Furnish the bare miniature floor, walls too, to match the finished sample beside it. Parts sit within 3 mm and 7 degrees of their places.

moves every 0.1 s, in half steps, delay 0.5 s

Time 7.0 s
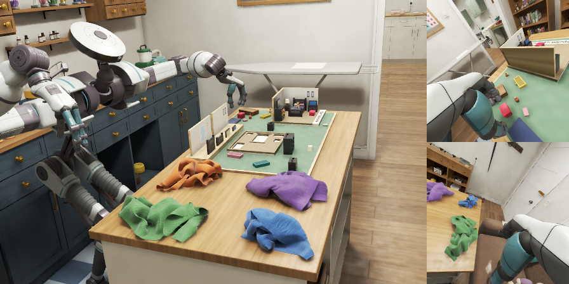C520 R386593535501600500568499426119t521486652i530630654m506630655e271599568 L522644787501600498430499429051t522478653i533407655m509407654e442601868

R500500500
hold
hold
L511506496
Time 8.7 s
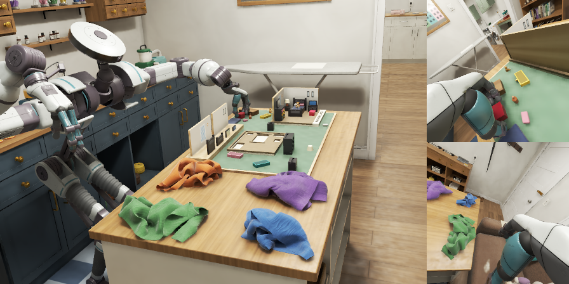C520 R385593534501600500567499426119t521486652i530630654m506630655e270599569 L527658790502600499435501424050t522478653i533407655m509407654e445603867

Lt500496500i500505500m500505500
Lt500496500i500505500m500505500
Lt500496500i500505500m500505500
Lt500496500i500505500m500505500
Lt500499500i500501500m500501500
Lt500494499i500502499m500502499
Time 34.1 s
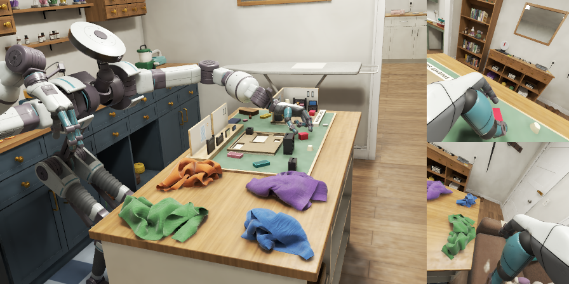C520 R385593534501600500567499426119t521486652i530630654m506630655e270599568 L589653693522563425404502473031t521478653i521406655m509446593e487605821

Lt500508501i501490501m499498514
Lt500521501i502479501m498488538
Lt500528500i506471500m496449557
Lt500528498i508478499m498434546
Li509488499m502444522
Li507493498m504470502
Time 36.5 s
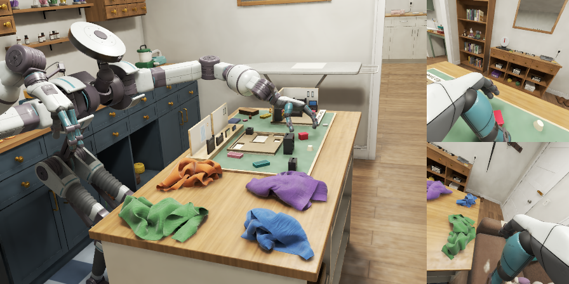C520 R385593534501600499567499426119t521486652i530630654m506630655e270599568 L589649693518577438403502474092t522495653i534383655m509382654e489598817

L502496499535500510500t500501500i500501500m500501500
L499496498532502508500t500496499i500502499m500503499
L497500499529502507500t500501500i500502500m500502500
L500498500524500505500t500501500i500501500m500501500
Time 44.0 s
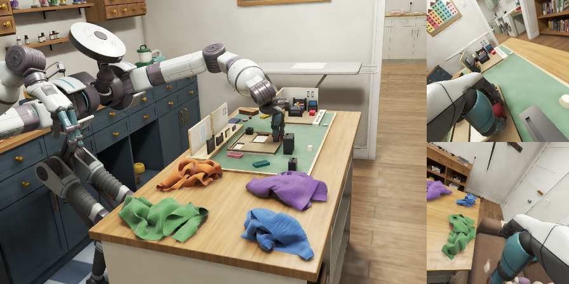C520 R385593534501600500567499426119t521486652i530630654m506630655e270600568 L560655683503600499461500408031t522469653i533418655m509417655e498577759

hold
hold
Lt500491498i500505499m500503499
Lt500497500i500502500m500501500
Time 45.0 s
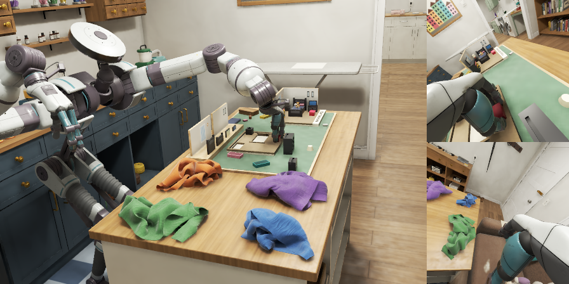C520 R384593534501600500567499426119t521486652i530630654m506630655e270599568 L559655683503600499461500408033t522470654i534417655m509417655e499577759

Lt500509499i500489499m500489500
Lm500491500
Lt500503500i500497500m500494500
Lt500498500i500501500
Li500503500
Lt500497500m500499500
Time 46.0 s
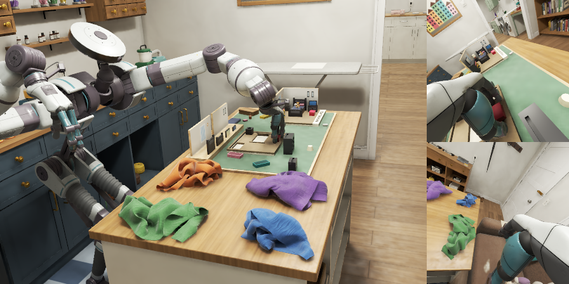C520 R384593534501600500567499426119t521486652i530630654m506630655e270599568 L559655683502600499461500408053t522479653i534406655m509404654e499577759

Lt499505501i500499501m500501501
Lt499510501i500497501
Lt499511502
L500500500t500507501
L500496500t500501500
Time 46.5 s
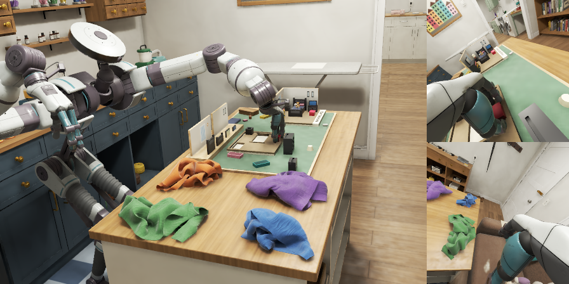C520 R385593534501600500567499426119t521486652i530630654m506630655e270599568 L559655683502600499461500408043t522471653i534409654m509407654e499577759

L499480498m500499500
L502460495500502500500t501498500
L502440478500510500500t500499500e492470490
L503434455500524500500e488460479
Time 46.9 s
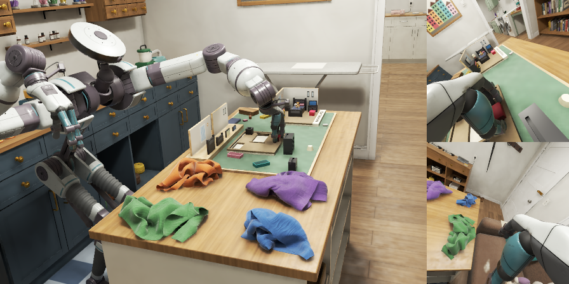C520 R384593534501600500567499426119t521486652i530630654m506630655e270599568 L559655683502600499461500408047t521476653i534408655m509409654e499577759

L504442425500544500500e489466467
L507458402502560499500e489476460
L510472389502570499500e490484462
L510484389500576500500e493490467
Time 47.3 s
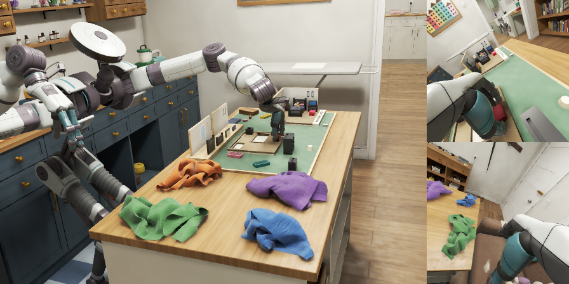C520 R385593534501600500567499426119t521486652i530630654m506630655e270599568 L560651683502600499461500408049t521477653i534408655m509408655e498576759

L509494392500578500500e497502474
L509496392499578498500e498508480
L509500392497578499500e501516481
L509504388497578499500e502524474
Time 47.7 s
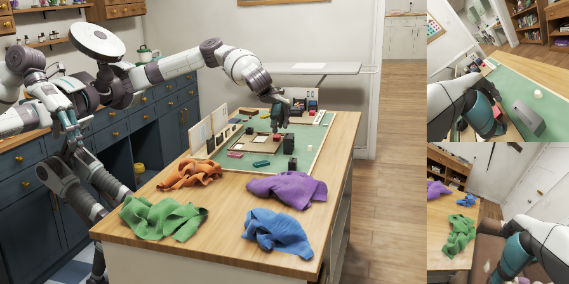C520 R384593534501600500567499426119t521486652i530630654m506630655e270599568 L560640668502600499436500423049t521477653i534408655m509408654e496569752

L509512388497572499500e502532458
L508520395497564499500e501538452
L507534418497548499500
L506544444497532499500
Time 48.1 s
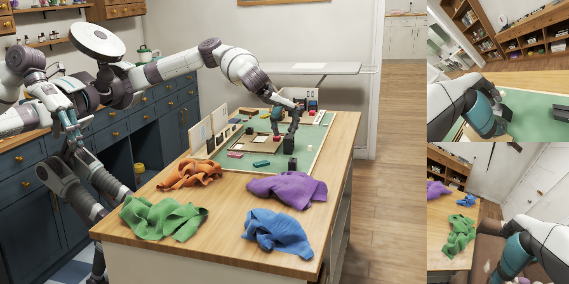C520 R385593534501600499567499426119t521486652i530630654m506630655e270599568 L562637645501600501405501468049t521477653i534408655m509408654e495569745

L503538473
L501522490497504499500
L502510499
hold
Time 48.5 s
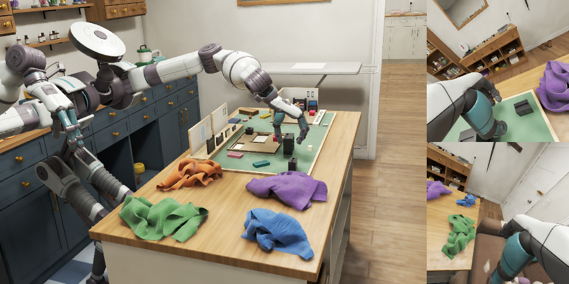C520 R385593534501600499567499426119t521486652i530630654m506630655e270599568 L563639622500600501402500520049t521477653i534408655m509408654e494574735

hold
hold
hold
hold
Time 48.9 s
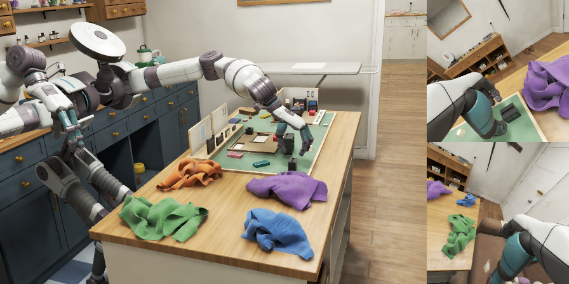C520 R385593534501600500567499426119t521486652i530630654m506630655e270599568 L564646615500600501406500534049t521477653i534408655m509408654e494581731

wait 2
L496508489t500499500
L492516477t500495500i500502500m500502500
L492532477499500498500t500498500i500501500m500501500
L495540487t500498500i500501500m500501500e499516494
L497536495i500501500m500501500e500512496
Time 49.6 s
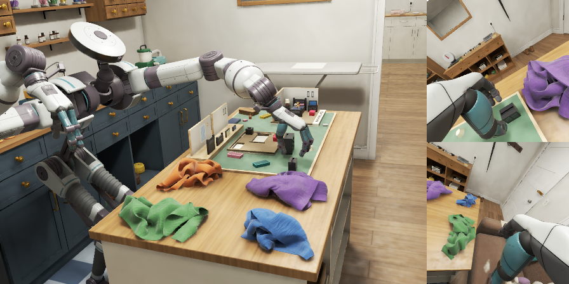C520 R385593534501600500567499426119t521486652i530630654m506630655e270599568 L564646615501600500406501533049t521477653i534408655m509408654e495581731

L501518497e500508496
L500508500498500501500m500501500e501504502
hold
L501502502
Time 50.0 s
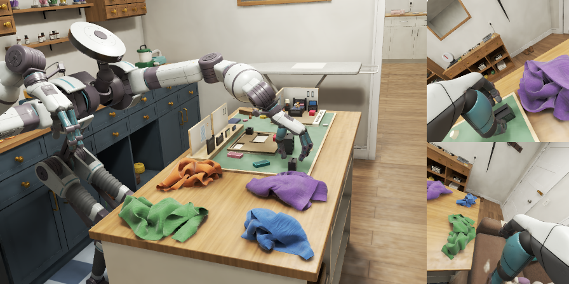C520 R384593534501600500567499426119t521486652i530630654m506630655e270599568 L563651611501600500406501533045t521474653i534409655m509409654e494583728

hold
hold
hold
Lt500496500i500503500m500503500
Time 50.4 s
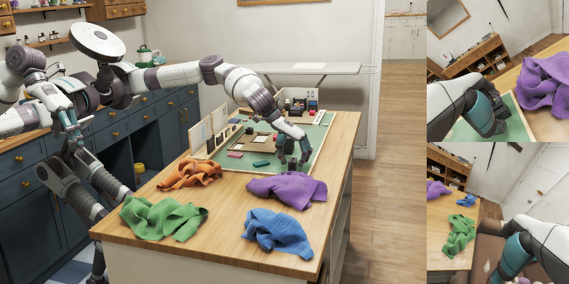C520 R385593534501600500567499426119t521486652i530630654m506630655e270599568 L562655611501600499406501533044t521474653i534410655m509410654e494585727

Lt500495500i500505500m500505500
Lt500495500i500505500
Lt500495500i500505500m500505500
Lt500495500i500505500m500505500
Lt500495500i500505500m500505500
Lt500496500i500505500m500505500
Lt500500499i500502500m500505500
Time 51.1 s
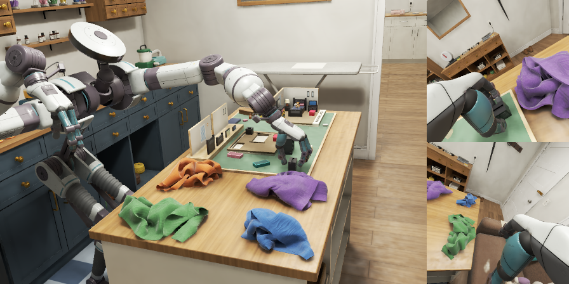C520 R385593534501600500567499426119t521486652i530630654m506630655e270599568 L563655611501600499406501533038t521471653i534413655m509412654e494585728

Lt500496498m500501499
Lt501488497i499504498m500503498
Lt501481495i499507497m500505497
Li499508497m500507497
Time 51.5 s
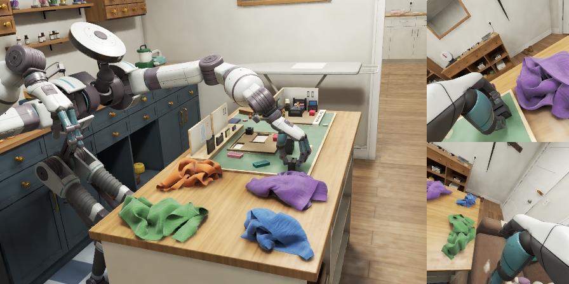C520 R385593534501600500567499426119t521486652i530630654m506630655e270599568 L563655611501600499406501533027t522466654i534419655m509418654e494585728

L500488500
L499466503i499508498m499508497
L499440519500494500500t502484496
L501424543503484501500e499450528
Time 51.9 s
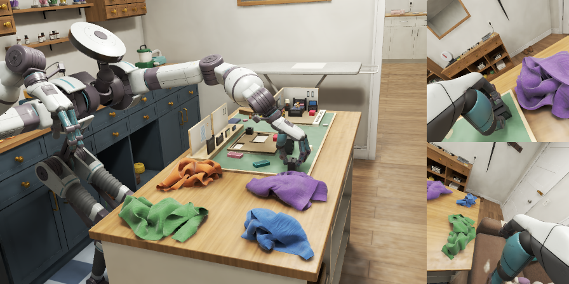C520 R385593534501600500567499426119t521486652i530630654m506630655e270599568 L563655611501600499406501533025t522465653i534420655m509420654e494585728

L501424572505468504500e498442538
L504434601504454507500e501444547
L504456622505442509500e503456558
L506472634506434510500e503466555
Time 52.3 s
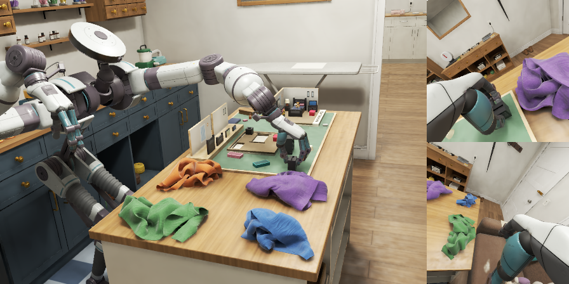C520 R385593534501600500567499426119t521486652i530630654m506630655e270599568 L563652611501600499406501533023t521463653i534420654m509420654e494584728

L506480639505430513500e502472554
L505492641506426515500e503486551
L505496641503424514500e504490553
L505500641502424515500e504496560
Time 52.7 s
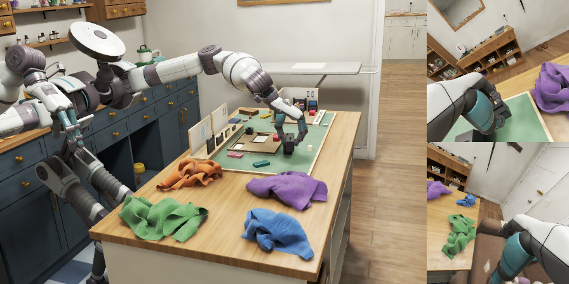C520 R384593534501600500567499426119t521486652i530630654m506630655e270599568 L563637625499600500401499513023t522463653i534420654m509420654e494573737

L506506643501428513500e506506568
L504516639501434513500e506514572
L504528626500444512500e504518573
L502540606498456508500e504522569
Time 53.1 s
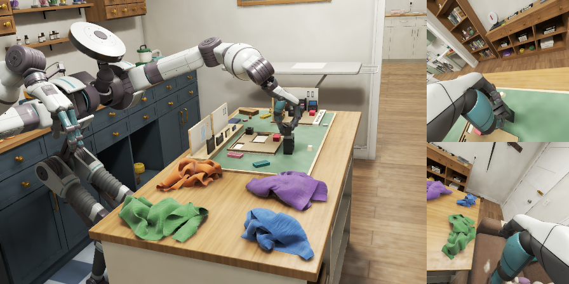C520 R385593534501600500567499426119t521486652i530630654m506630655e270599568 L564633653491600499407491464023t522463653i534420654m509420654e495568750

L501550580498468505500e504526553
L500556550500480504500e504528532
L502544524e504518511
L500528509
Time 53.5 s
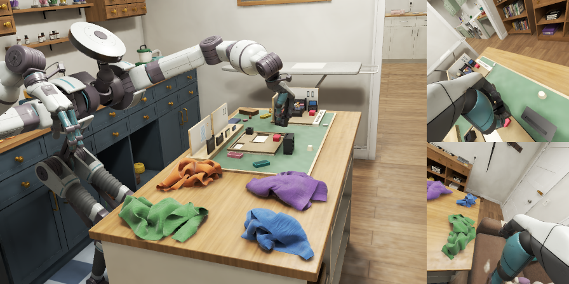C520 R385593534501600500567499426119t521486652i530630654m506630655e270599568 L565633682484598491438483423023t522463653i534420654m509420654e496568765

L499514503
L498508501
hold
hold
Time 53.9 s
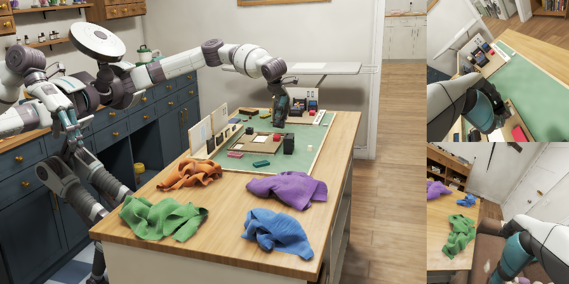C520 R385593534501600499567499426119t521486652i530630654m506630655e270599568 L565643699483597485460479411023t522463653i534420654m509420654e497573777

hold
L499508498502500499500
L498516497503500498500
L500520496
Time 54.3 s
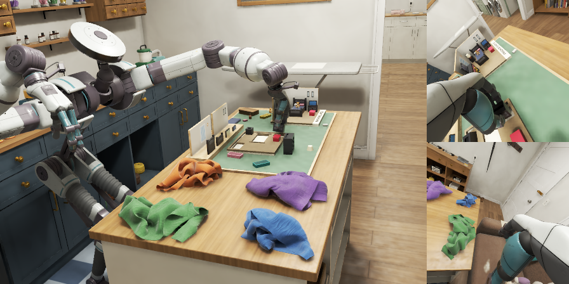C520 R384593534501600500567499426119t521486652i530630654m506630655e270599568 L565647701483597485461479410023t522463653i534420654m509420654e497575777

L502514499
L506506503
L507502505502500499500
L503504501505498493500
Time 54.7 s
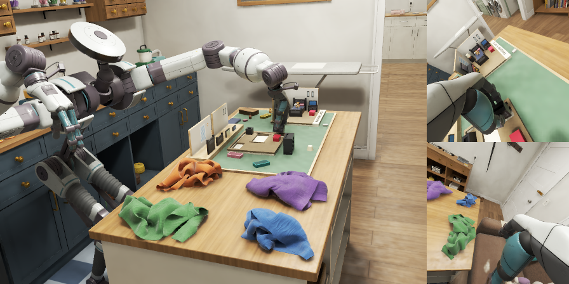C520 R385593534501600500567499426119t521486652i530630654m506630655e270599568 L565648700483598486460480410023t522463653i534420654m509420654e498575777

L495506496511498487500
L492508493514498483500
L492510490514498481500
L491510491515500482500
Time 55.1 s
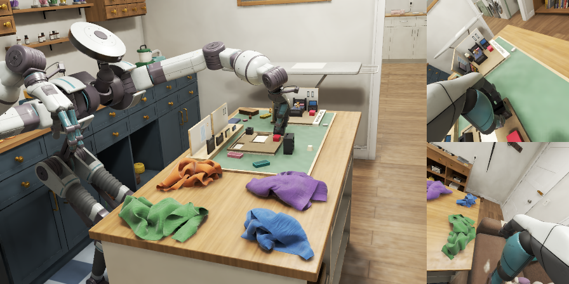C520 R385593534501600500567499426119t521486652i530630654m506630655e270599568 L566651700484598487460481410023t522463653i534420654m509420654e498577776

L490508494512500484500
L493506495507500492500
Le499494494
L500500500
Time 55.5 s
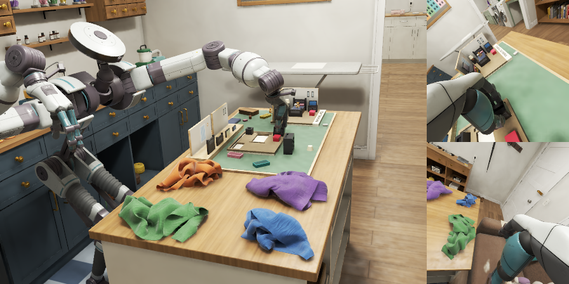C520 R384593534501600500567499426119t521486652i530630654m506630655e270599568 L565652700493600494460492409023t522463653i533420654m509420654e498576774

L500500500500500500500
Lt501488497i499506498m500505498
Lt500496499i500502499m500502499
Lt500501500i500499500m500499500
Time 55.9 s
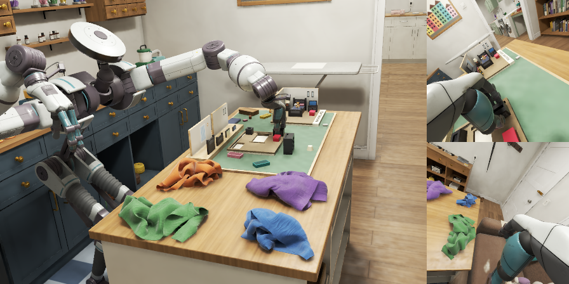C520 R385593534501600500567499426119t521486652i530630654m506630655e270599568 L564653699502600501460502408023t522463653i533420654m509420654e498575772

hold
Lt500501500i500499500m500499500
Li500499500m500499500
Lt500503500i500497500m500497500
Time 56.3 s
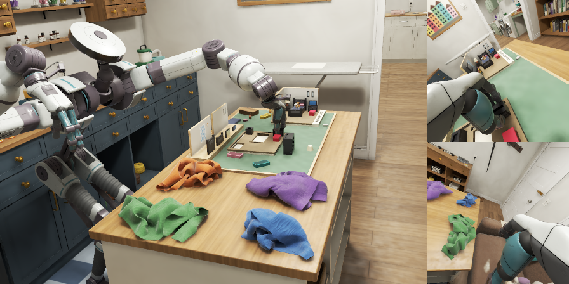C520 R385593534501600500567499426119t521486652i530630654m506630655e270599568 L564653699502600501460502408023t522464653i533420654m509420654e498574771

Lt500507500i500493500m500494500
Li500494500
Li500497500
hold
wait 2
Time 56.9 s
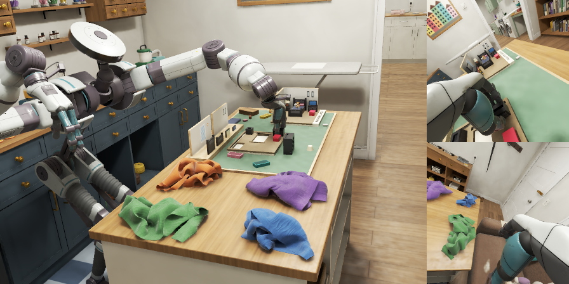C520 R385593534501600500567499426119t521486652i530630654m506630655e270599568 L564653699502600501460502408030t521467653i534417654m509417654e498574771

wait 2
L500498500
L500496500
L500490500
L500482500
L500470500
L500466500
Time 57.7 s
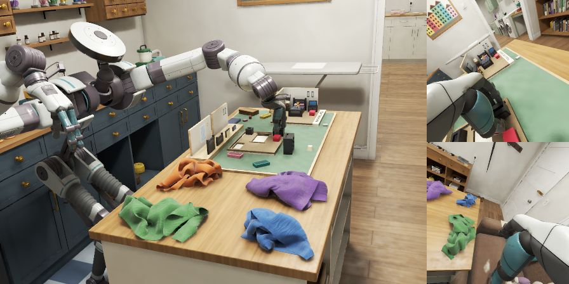C520 R385593534501600500567499426119t521486652i530630654m506630655e270599568 L564653699502600501460502408040t521472653i534412654m509412654e498574771

L500476500
hold
hold
hold
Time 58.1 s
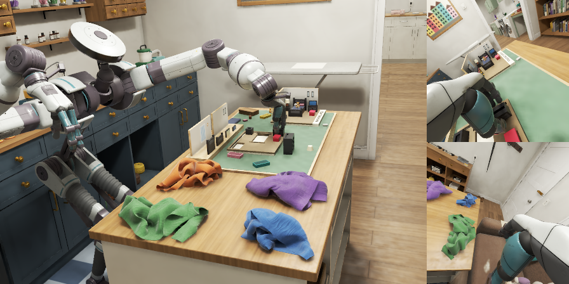C520 R385593534501600500567499426119t521486652i530630654m506630655e270599568 L564650699502600501460502408040t521472653i534412654m509412654e498573771

L504492482500516500500t500504500i500496500m500496500e498488492
L506482462500534500500t500506500i500494500m500494500e495480491
L507478446500552500500t500505500e495480498
L508482441500568500500e495486512
